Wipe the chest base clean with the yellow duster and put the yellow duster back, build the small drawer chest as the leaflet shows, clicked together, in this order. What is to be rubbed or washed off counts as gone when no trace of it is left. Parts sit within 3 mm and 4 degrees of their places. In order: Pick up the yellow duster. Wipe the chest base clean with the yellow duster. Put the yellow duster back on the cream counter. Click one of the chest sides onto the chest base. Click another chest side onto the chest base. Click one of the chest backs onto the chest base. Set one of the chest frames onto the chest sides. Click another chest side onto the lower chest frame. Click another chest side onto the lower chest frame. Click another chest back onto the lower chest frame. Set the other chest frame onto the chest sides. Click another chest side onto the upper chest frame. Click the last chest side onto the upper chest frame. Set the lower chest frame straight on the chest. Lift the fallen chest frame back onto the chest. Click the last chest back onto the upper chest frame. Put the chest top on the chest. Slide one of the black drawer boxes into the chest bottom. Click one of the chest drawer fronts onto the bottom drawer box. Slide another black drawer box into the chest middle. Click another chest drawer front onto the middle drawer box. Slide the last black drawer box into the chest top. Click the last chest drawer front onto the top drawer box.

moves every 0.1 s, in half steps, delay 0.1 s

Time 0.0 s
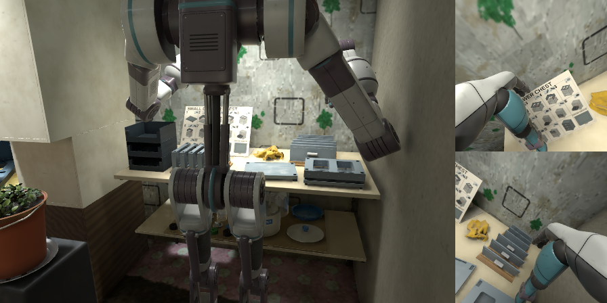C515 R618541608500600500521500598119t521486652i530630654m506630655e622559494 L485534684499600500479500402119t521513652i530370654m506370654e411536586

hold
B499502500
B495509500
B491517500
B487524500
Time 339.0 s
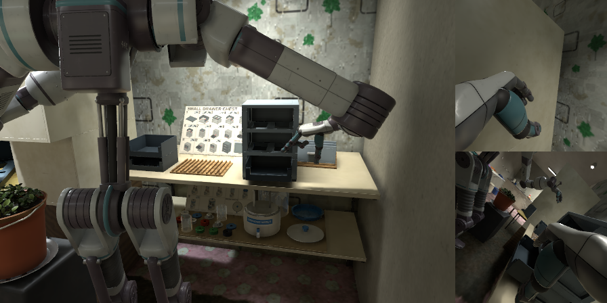C515 R575587555469592522407465514083t521487652i522626654m509554593e586526441 L362506628513560579571550450056t522480653i530404655m506404654e288537511

R510496490501502494500t500507502i499498501
R524494478504506489500t500511502i499495501
R545492466508512477500t500513501i499492500
R566496464511516465500t500512500i500490500
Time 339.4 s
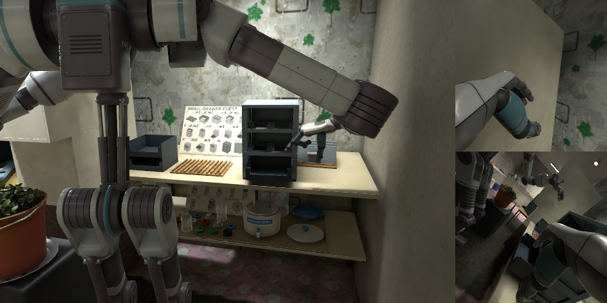C515 R580587552478594526405473518070t521497654i521620655m509554593e585524434 L362506628513561578571550450056t522480653i530404655m506404654e288537511

R586506486511520455500t500510500i500490500e494478444
R597520516511522451500t500510500i500490500e501482474
R594530554511520455500t500511500i500489500e512484512
R584534583507516463500t500511500i500489500
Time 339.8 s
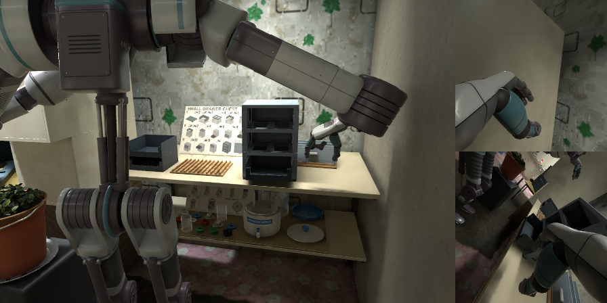C515 R600590554512593534405501531051t521509653i521607655m509554593e585521428 L362506627513560579571550450056t522480653i530404655m506404654e288537511

R563524595504512476500t500502500i500498500m500500499
R543516594504510489500t501510500i501491500m500500497e528478579
R530510587503508494500t500499500i500498500m500500499e524480580
R521504581502506500500t500499500i500499500m500500501e513496580
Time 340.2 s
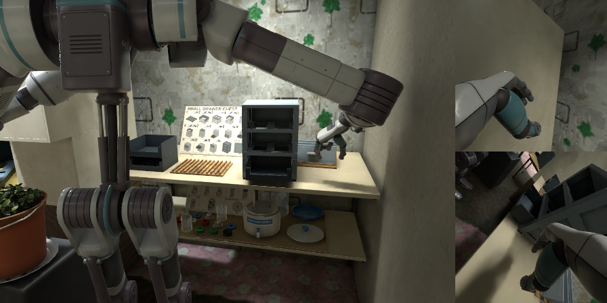C515 R612594573525591534408511538038t522518653i522598655m509554591e591517445 L362506628513561579571550450056t522480653i530404655m506404654e289537511

R514502578503504505500t500499500i500501500
R512502578503504507500t500501500
R507500579503502507500
R503500580503502507500
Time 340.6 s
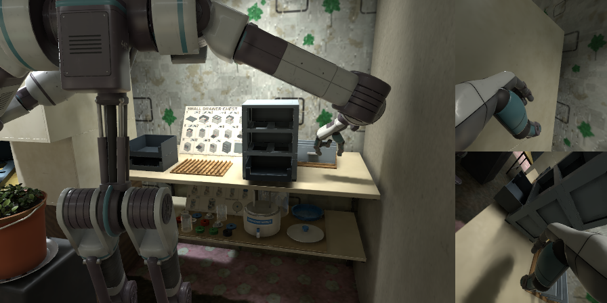C515 R614595589521591534409506540040t522516653i522599655m509554593e590522462 L362506628513560579571550450056t522480653i530404655m506404654e289538511

R499500581504500509500
R490498586507498507500e468542585
R472502592509494504500
R459506586515490499500
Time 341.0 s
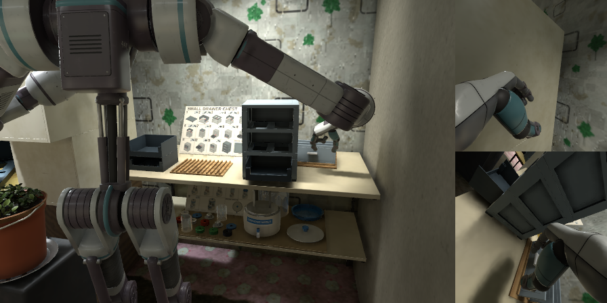C515 R612595608515591539408499538040t522516653i522599655m509554593e584530480 L362506627513560579571550450056t522480653i530404655m506404654e289537511

R456508561518486493500
R461512533514488490500
R476514518509494494500
R492512511
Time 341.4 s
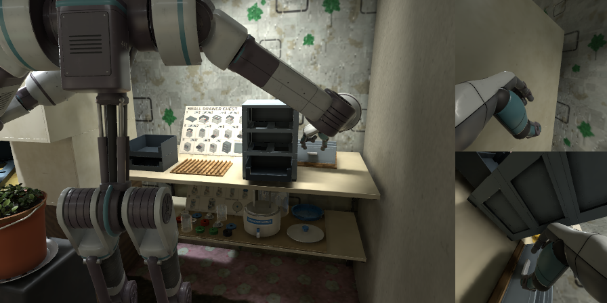C515 R604597618516586548405500531040t522516653i522599655m509554593e580535486 L362506628513560579571550450056t522480653i530404655m506404654e288537511

R499508506502498500500
hold
hold
hold
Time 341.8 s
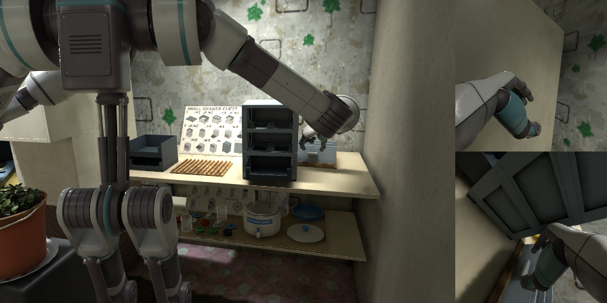C515 R604598619515586549405500530040t522516653i522599655m509554593e579535487 L362506628513560579571550450056t522480653i530404655m506404654e288537511

hold
hold
R501508504498502498500
R504516511
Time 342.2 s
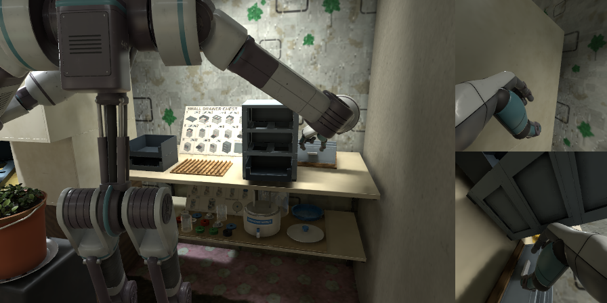C515 R604598619516586549405501530040t522516653i522599655m509554593e579535487 L362506627513560579571550450056t522480653i530404655m506404654e288537511

R505526517498502500500
R506530522498502500500
R503526517
R502518511
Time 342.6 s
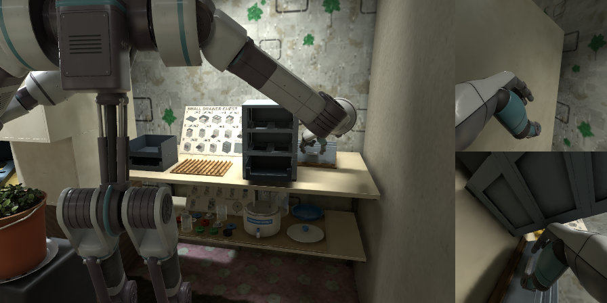C515 R605604622517586548405501531040t522516653i522599655m509554593e576537493 L362506628513561579571550450056t522480653i530404655m506404654e288537511

R501508504
hold
R500500500
hold
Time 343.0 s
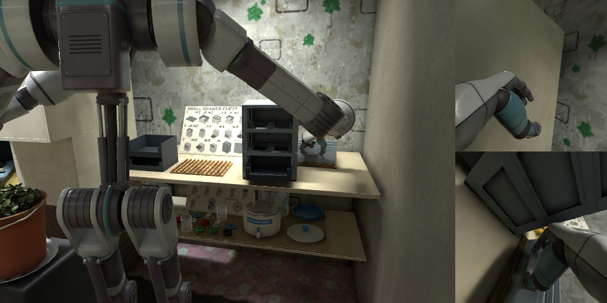C515 R605605623517586548405501531040t522516653i522599655m509554593e575537494 L362506627513560579571550450056t522480653i530404655m506404654e288537511

hold
hold
Rt500503500i500497500
Rt500507500i500493500
Rt500510500i501490500
